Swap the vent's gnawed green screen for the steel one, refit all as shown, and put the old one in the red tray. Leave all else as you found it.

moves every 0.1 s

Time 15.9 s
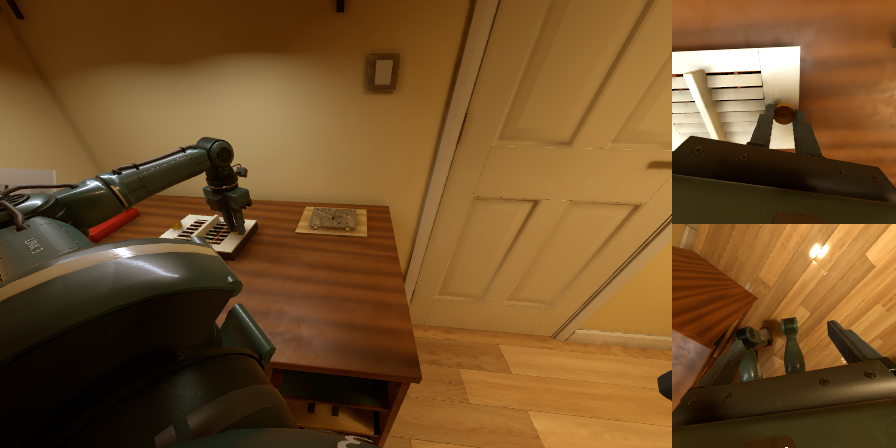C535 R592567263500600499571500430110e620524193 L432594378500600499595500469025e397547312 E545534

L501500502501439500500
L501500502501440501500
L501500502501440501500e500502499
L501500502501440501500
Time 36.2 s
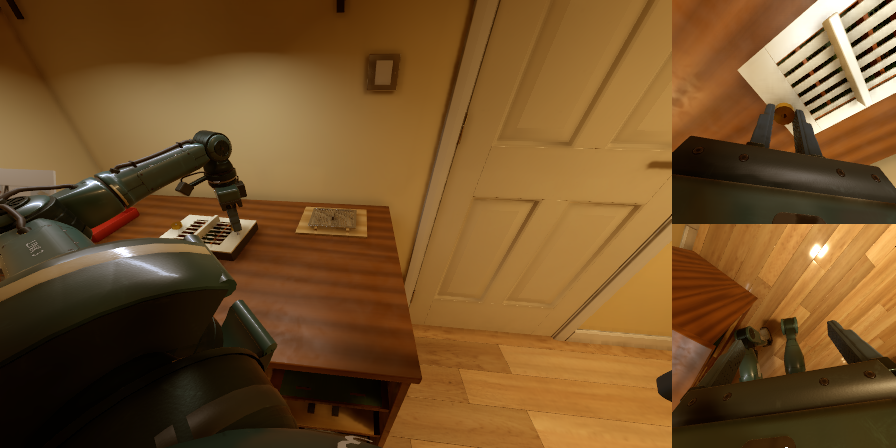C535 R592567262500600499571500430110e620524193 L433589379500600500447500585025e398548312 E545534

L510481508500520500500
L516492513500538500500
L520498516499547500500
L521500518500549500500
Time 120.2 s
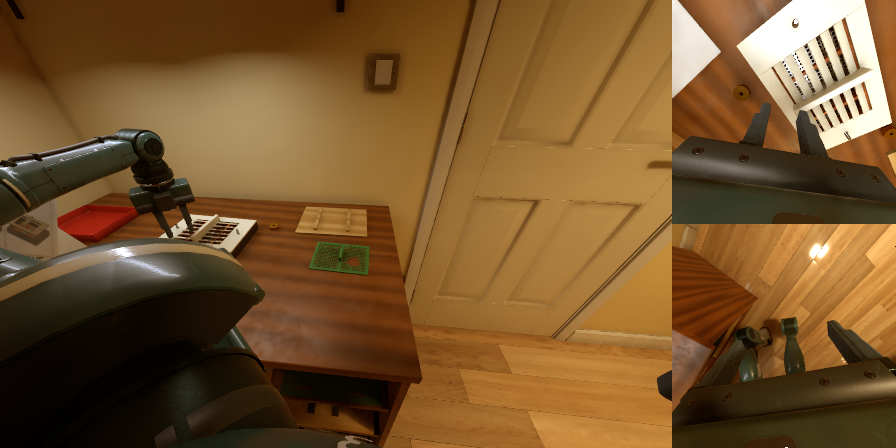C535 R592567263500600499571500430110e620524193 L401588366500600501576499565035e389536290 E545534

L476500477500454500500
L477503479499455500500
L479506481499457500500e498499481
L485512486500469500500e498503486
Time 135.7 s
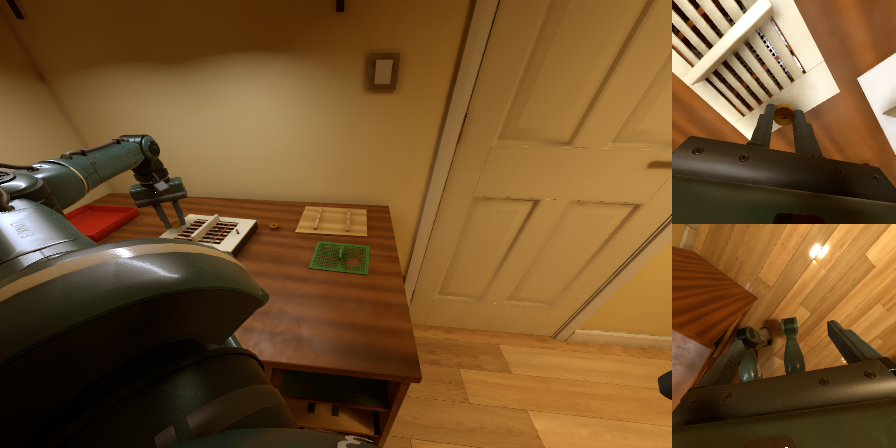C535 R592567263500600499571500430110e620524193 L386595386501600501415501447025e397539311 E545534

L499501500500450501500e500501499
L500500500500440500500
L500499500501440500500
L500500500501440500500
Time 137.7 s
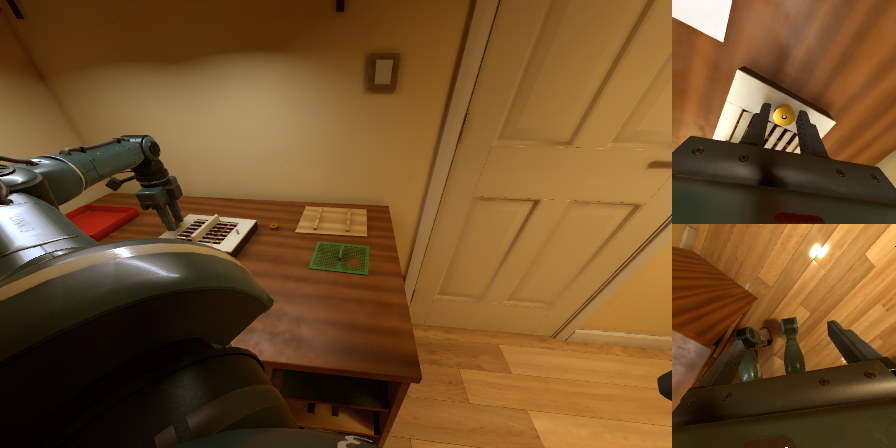C535 R592567262500600499571500430110e620524193 L385595386500600501488499599035e397536310 E545534

L500499500500440500500
L500500500500440499500e500502501
L500501500500448500487
L500501500500490500500
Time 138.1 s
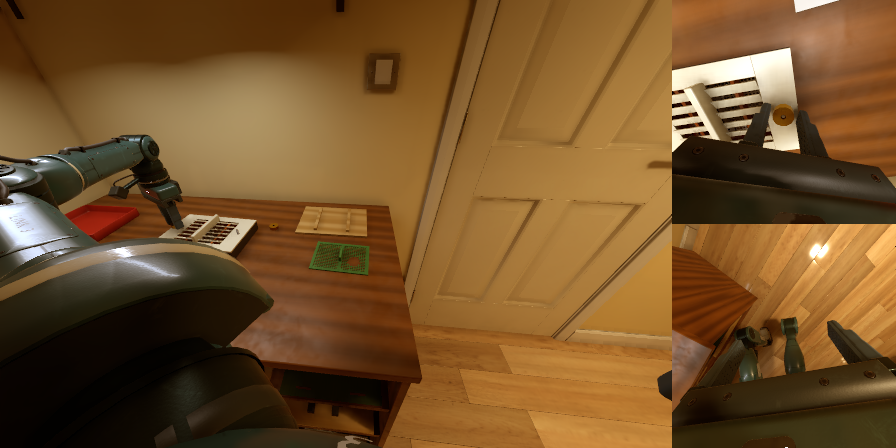C535 R592567263500600499571500430110e620524193 L385595385500600500411500546032e397536311 E545534

L501500500500535500500
L500500500500556500500
L500500500500560500500
L500500500500560500493
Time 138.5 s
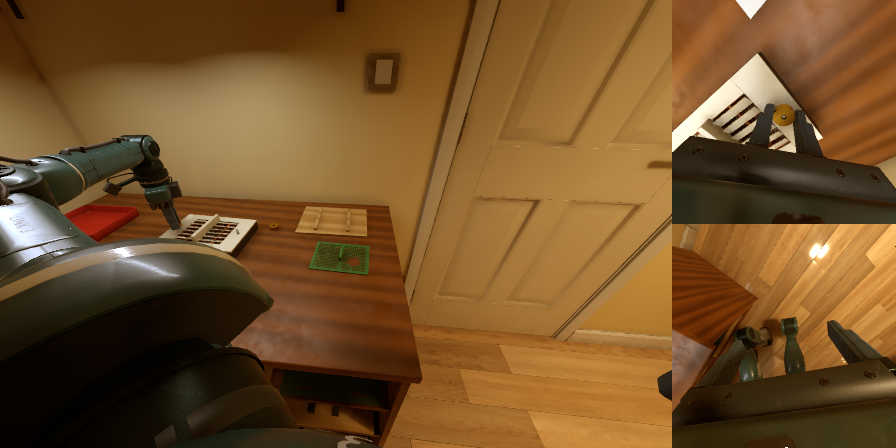C535 R592567262500600499571500430110e620524193 L385595386500600501449500586027e397536311 E545534

L500500500500560500504
L500500500500560500500
L501500499500560500500
L501500499500560500500
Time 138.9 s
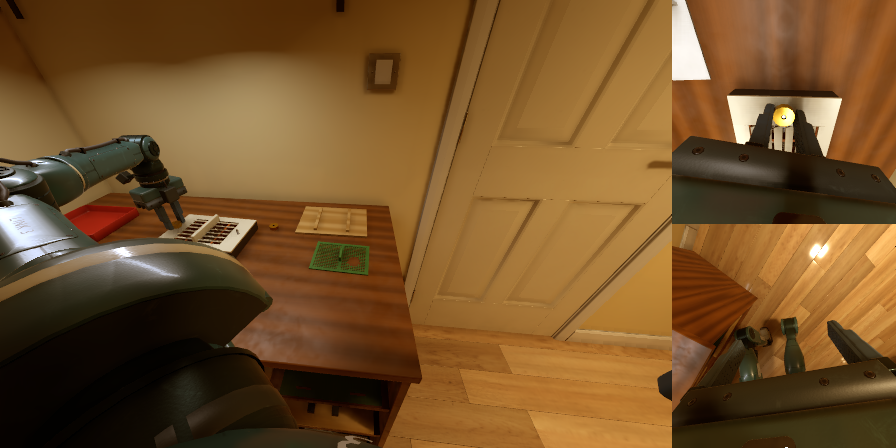C535 R592567262500600499571500430110e620524193 L385595386500600501535499594027e397537310 E545534

L500500499499560500500
L500500499499560500500
L500500499499560500500
L500500498499560501500
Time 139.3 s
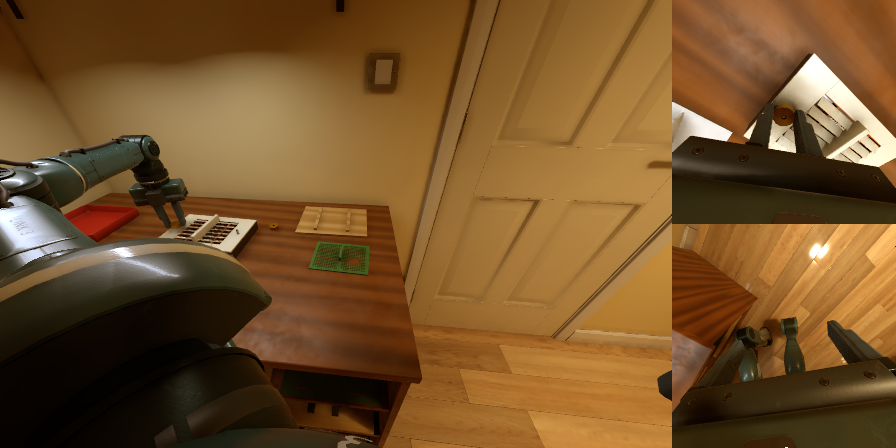C535 R592567262500600499571500430110e620524193 L385595386501600501595499531027e397537311 E545534

L500500498499560501500
L499500498499560501500
L499501498499560500500
L499501498499560500500e500504499
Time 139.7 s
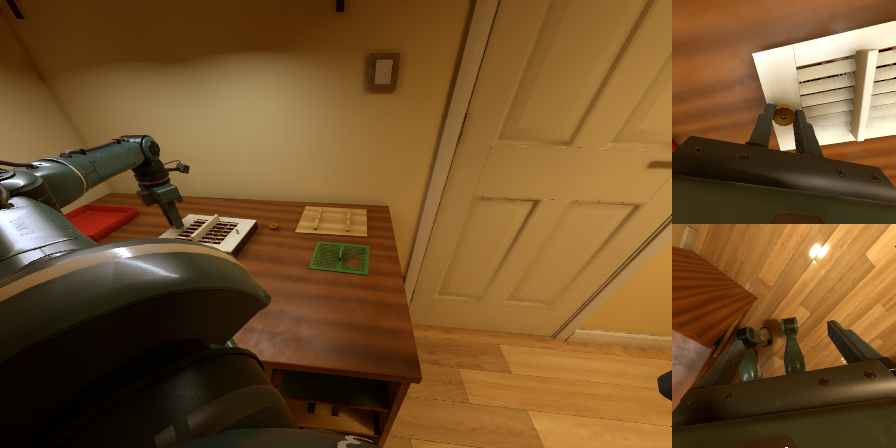C535 R592567262500600499571500430110e620524193 L386595386501600501577500436027e397538311 E545534

L499501499500560501500
L499501499500560501500
L498501499500560501500
L498501499500559501500
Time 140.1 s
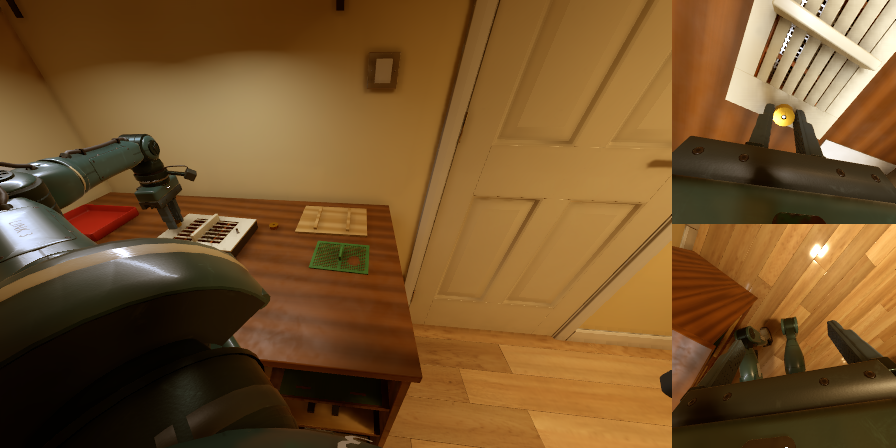C535 R592566263500600499571500430110e620524193 L386594386501600501497501400027e397538310 E545534

L498501499500560501500
L498501499499560501500
L499501500499556501500
L499501500500535500500
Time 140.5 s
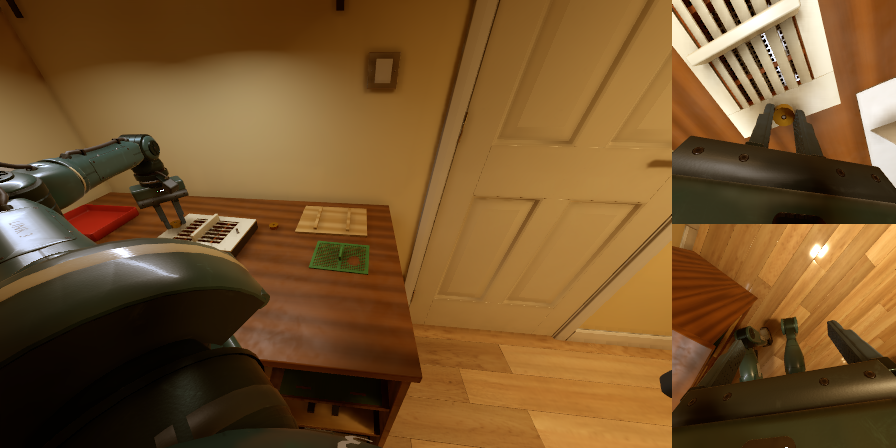C535 R592566263500600499571500430110e620524194 L386594386500600501422501438027e397538310 E545534

L499501500500512500500
hold
hold
L499501500500475500510
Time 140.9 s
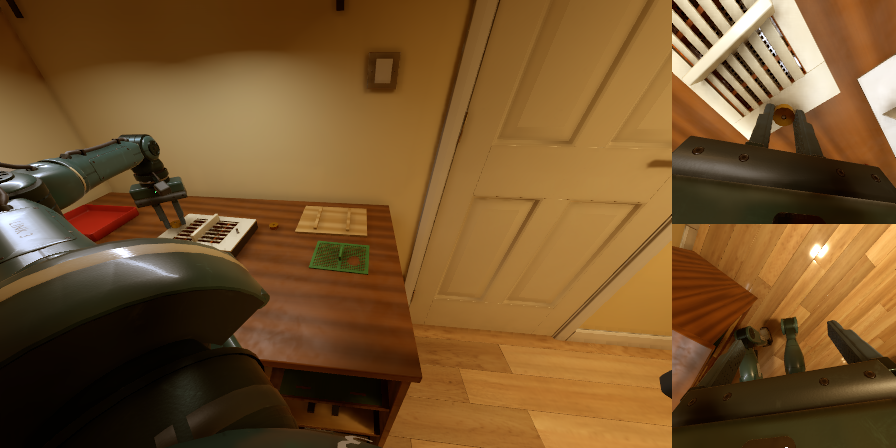C535 R592566263500600499571500430110e620524194 L386594386500600501415501447027e397538310 E545534

L499500500500450500508
L500500500500441500500
L500500500500440500500e500501500
L500500500500441500500
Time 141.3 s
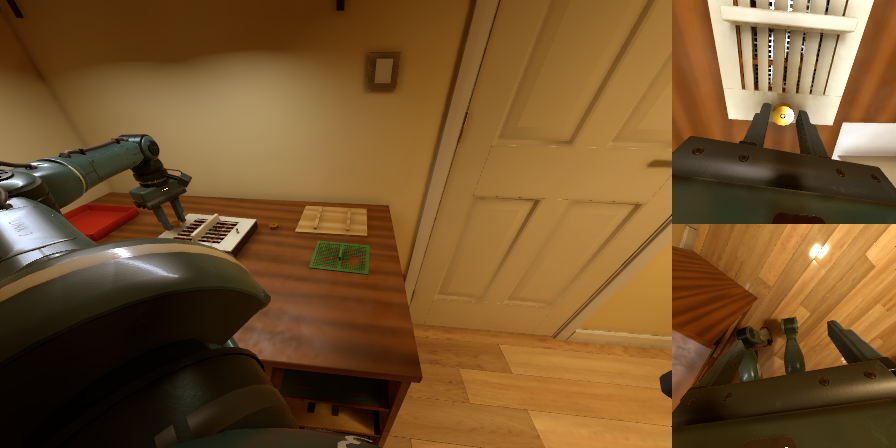C535 R592566263500600499571500430110e620524193 L385595385500600501480501402035e397538310 E545534

L500500501500440500500
L501500501500440500500
L501500500500440500500
L500500500500440500500
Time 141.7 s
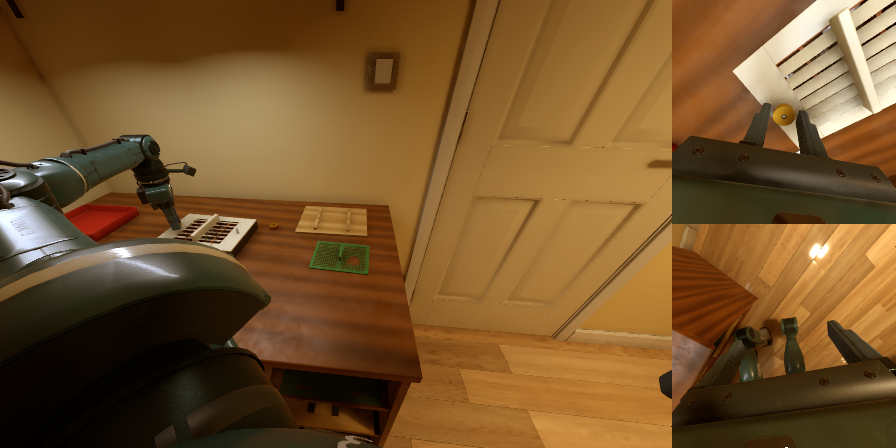C535 R592566262500600499571500430110e620524193 L386595386500600501564500423035e397537311 E545534

L499499500501440500500
L500499500501440500500e499500499
L500500499500440500500
L500500500500440500500
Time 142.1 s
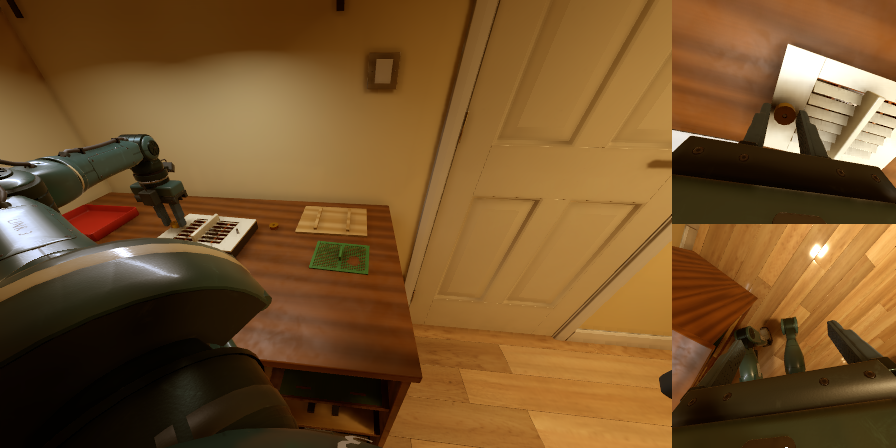C535 R592566262500600499571500430110e620524193 L385594386500600501600500502035e397537310 E545534

L500500500500440500500
L501500500500440499500
L501500500501440499500
L500500500500440500500e500500500
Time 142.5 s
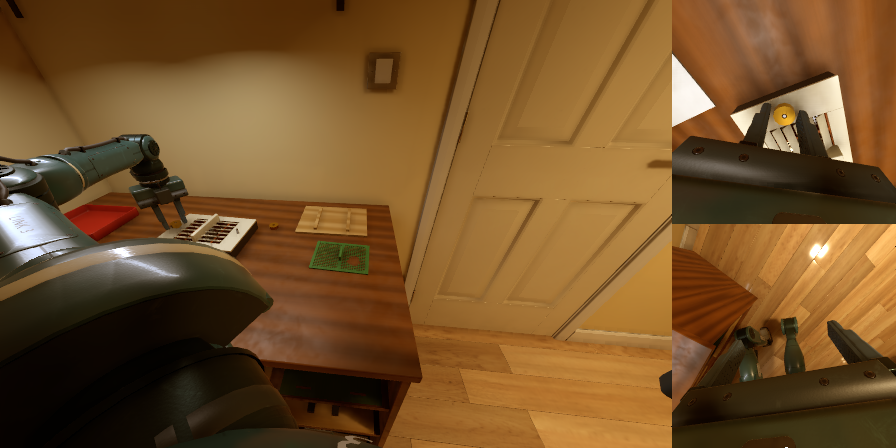C535 R592566262500600499571500430110e620524193 L386595386500600501561499579035e397536310 E545534

L499499500500440500500
L500500501500440500500
L500500500500441500500
L500500500501440500500
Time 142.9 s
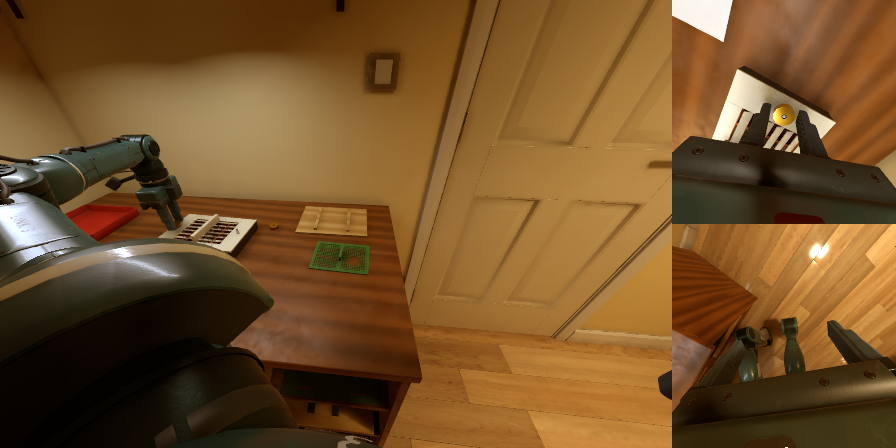C535 R592567263500600499571500430110e620524193 L385595386500600500476500597035e397536311 E545534

L500500500501440500500
L500500500500440500500e500501500
L500500500500449500487
L500500500500490500500
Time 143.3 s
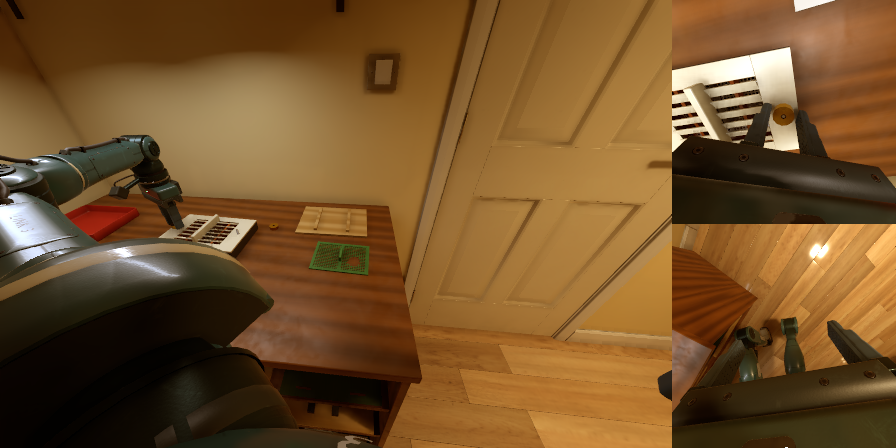C535 R592567263500600499571500430110e620524193 L385595386500600501415500553034e397536311 E545534

L500500500500534500500
L500500500500556500500
L500500500500560500500
L500500500500560500494
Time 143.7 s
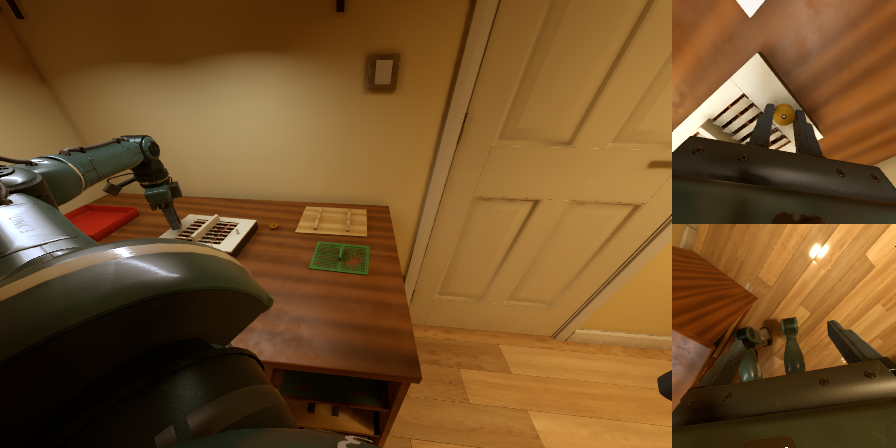C535 R592567262500600499571500430110e620524193 L386595386500600501459499591027e397536310 E545534

L500500500500560500500
L500500500500560500500
L500500499500560501500
L500500499500560501500
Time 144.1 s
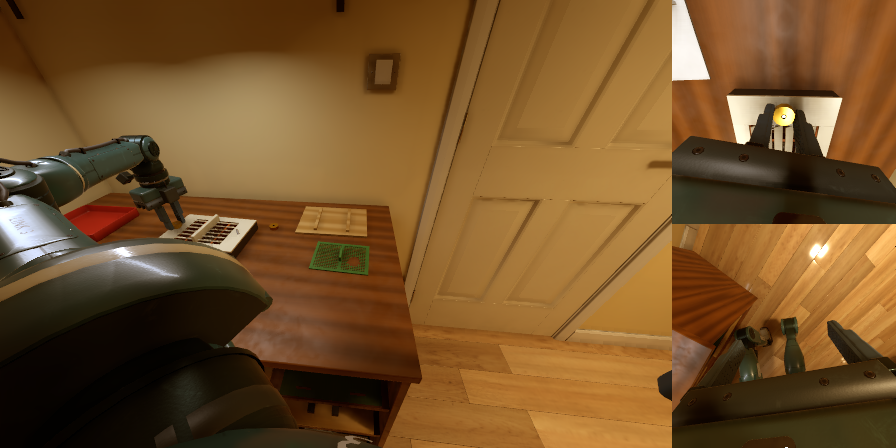C535 R592567262500600499571500430110e620524193 L385595386501600501536499593026e397537310 E545534

L500500499499560500500
L499500499499560500500
L499500499499560501500
L499500499499560501500
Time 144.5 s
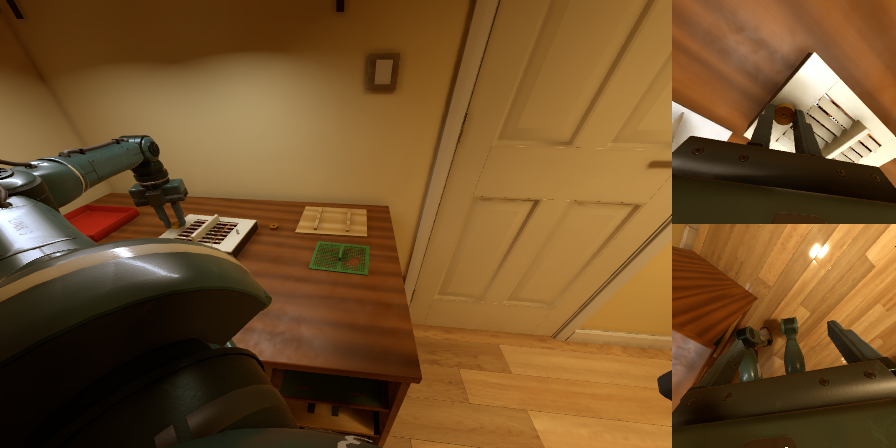C535 R592567262500600499571500430110e620524193 L386595386501600501598499520025e397537310 E545534

L499500499499560501500
L499500499500560501500
L499500499500560501500e499504500
L499500499499560501500
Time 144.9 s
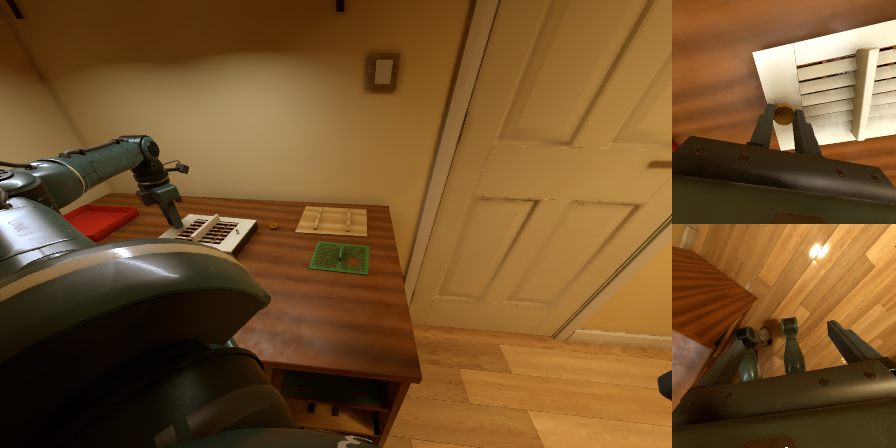C535 R592567262500600499571500430110e620524193 L386595386501600501577500436025e397538310 E545534

L499500499499560501500
L500500499500560501500
L500500499500560500500
L499500499500560500500
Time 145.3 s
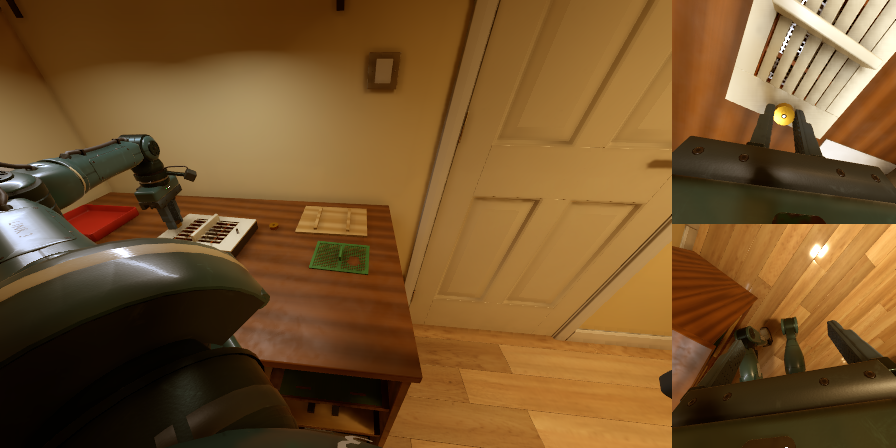C535 R592566262500600499571500430110e620524193 L386595386500600501508501400025e397538310 E545534

L499500499500559500500
L499500499500559500500
L500500499500556501500
L500500499500536501500
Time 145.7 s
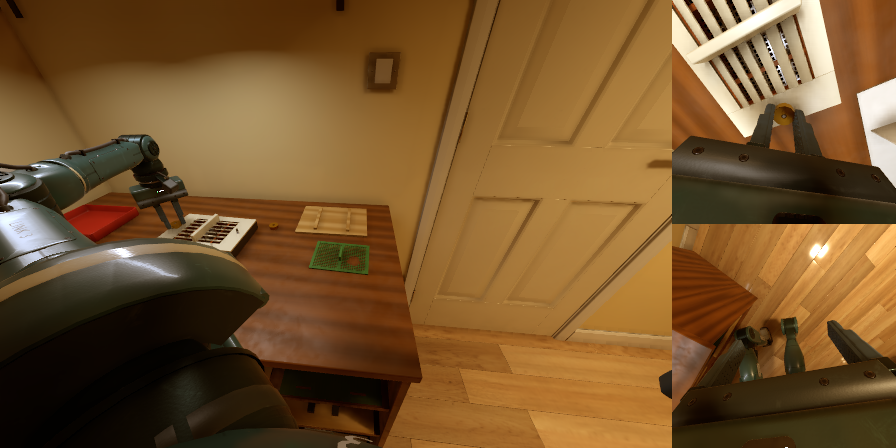C535 R592566262500600499571500430110e620524193 L386595386501600501428501430025e397538310 E545534

hold
L499500499499502500500
hold
hold
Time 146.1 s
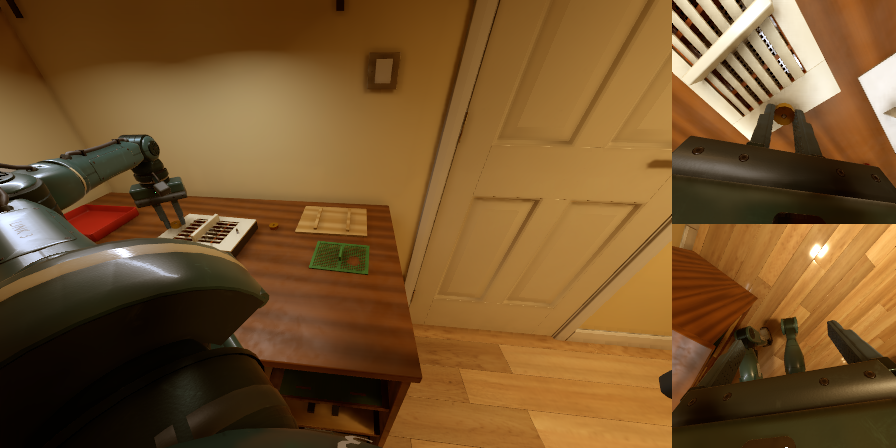C535 R592566262500600499571500430110e620524193 L386595386500600501415501447025e397538310 E545534

L499500499500475500510
L499500499500450500500
L500500500500440500500
L501500501500440500500e500503501
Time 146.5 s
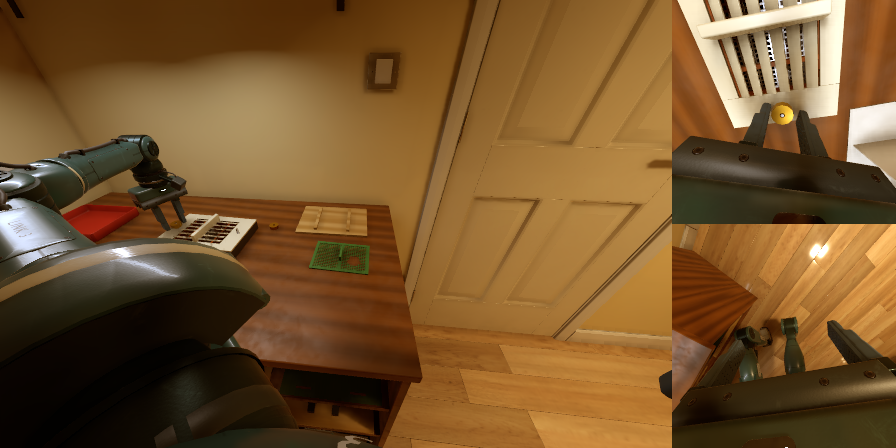C535 R592566263500600499571500430110e620524193 L385595385500600501458501409035e397538310 E545534

L501500500500440500500
L500500500500440500500
L500500500500440500500
L500500500500440500500
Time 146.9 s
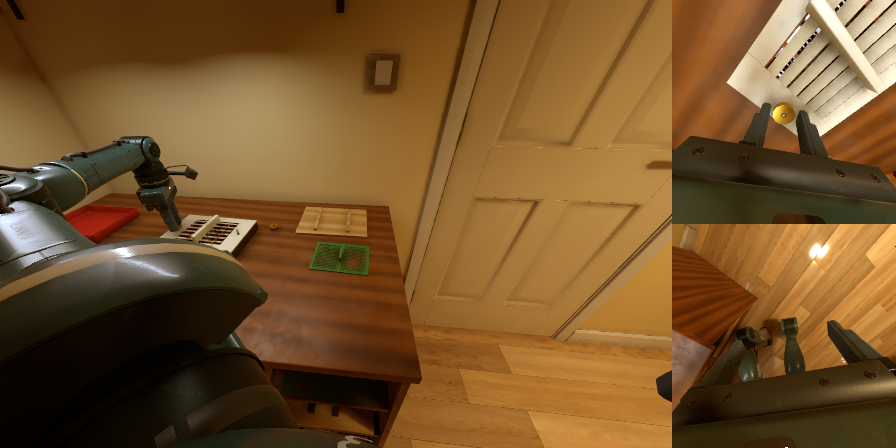C535 R592567262500600499571500430110e620524193 L385595386500600501545501411035e397539310 E545534

L500500500500440500500
L500500500501440500500
L500500500501440500500
L500499500500440500500
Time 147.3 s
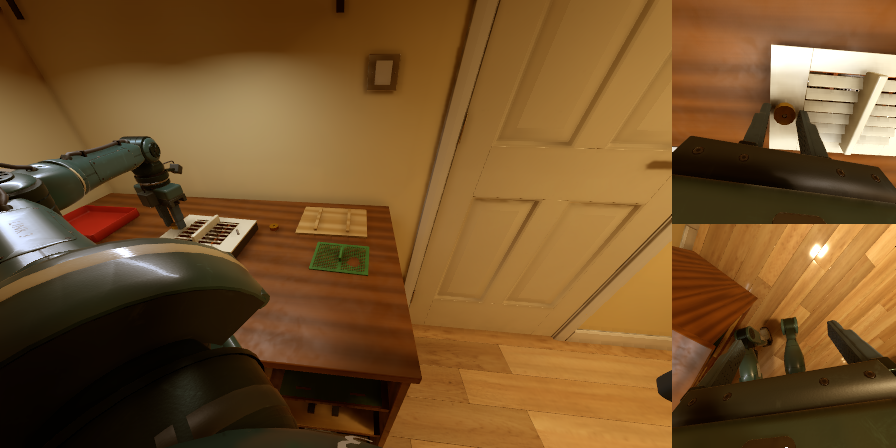C535 R592567262500600499571500430110e620524193 L385595386500600501595501469035e397538310 E545534

L500499500500440499500
L500500500500441499500
L500500500500441500500
L501500500500440500500
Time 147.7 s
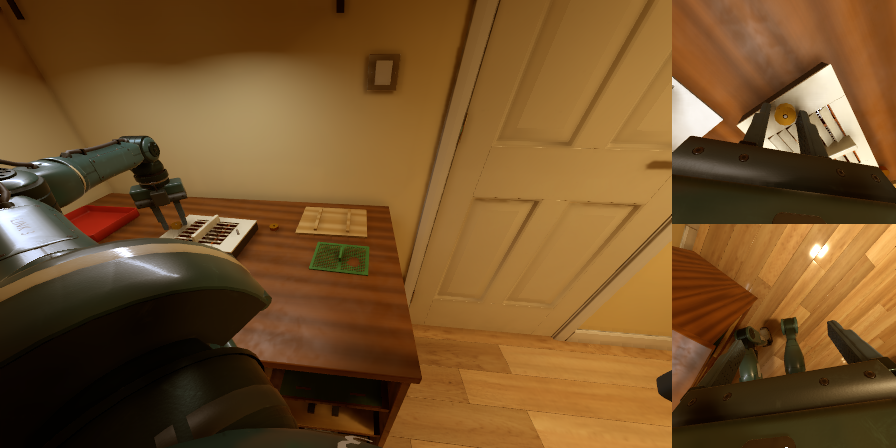C535 R592567263500600499571500430110e620524193 L385595386500600501584499555035e397537311 E545534

L501500500501440500500e499501499
L499500500501440500500
L500499500500440500500
L500499500500440500500
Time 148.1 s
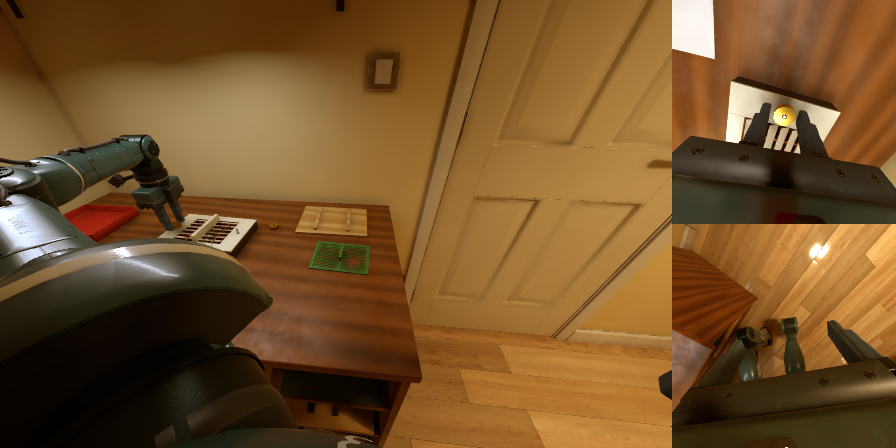C535 R592566263500600499571500430110e620524193 L385595385500600501498499600035e397536310 E545534

L500500500500440500500
L500500500500440500500
L500500501501440500500
L500500500501449500487
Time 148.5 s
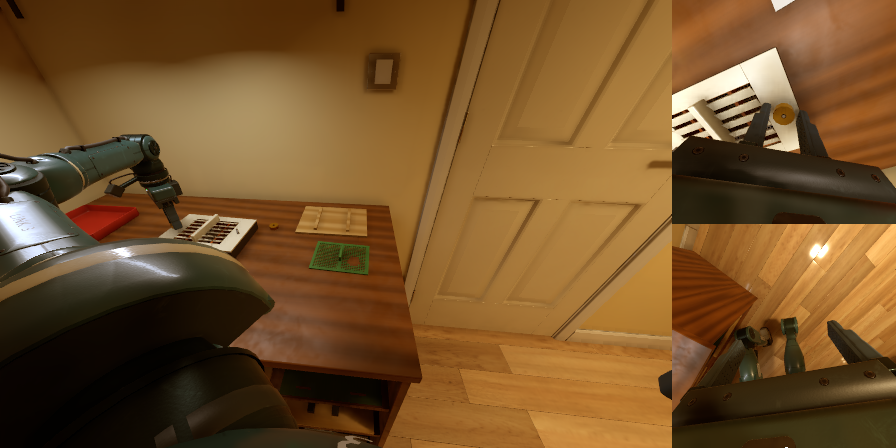C535 R592566263500600499571500430110e620524193 L385595386500600501421500561035e397535311 E545534

L500500500500490500500
L500500500500534500500
L500500500500556500500
L500500500500560500500
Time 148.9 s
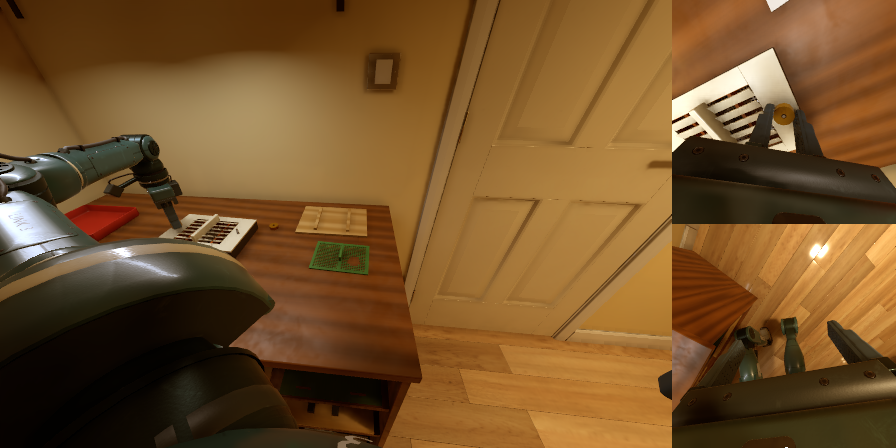C535 R592566263500600499571500430110e620524193 L385595386500600501431499572027e397535310 E545534

L500500500500560500493
L500500500500560500504
L500501500499560500500
L500501499499560501500
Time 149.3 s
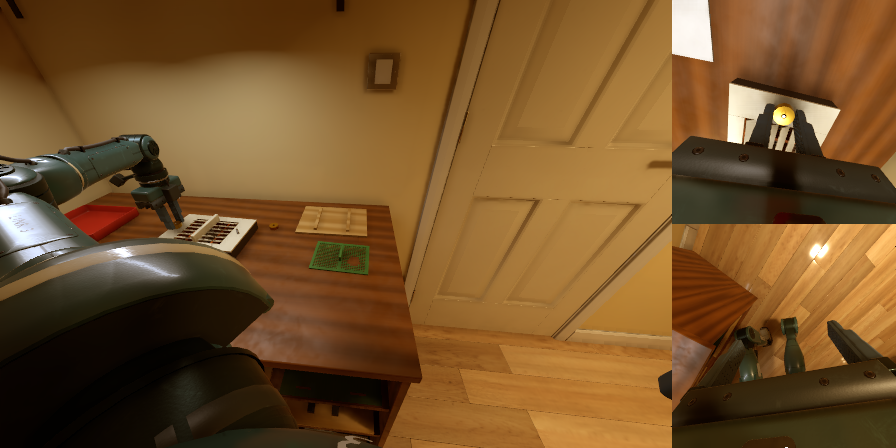C535 R592566263500600499571500430110e620524193 L385595386501600501525499597027e397536311 E545534

L500501499500560501500e498505499
L500501499499560500500
L500501499499560500500
L500501499499560500500
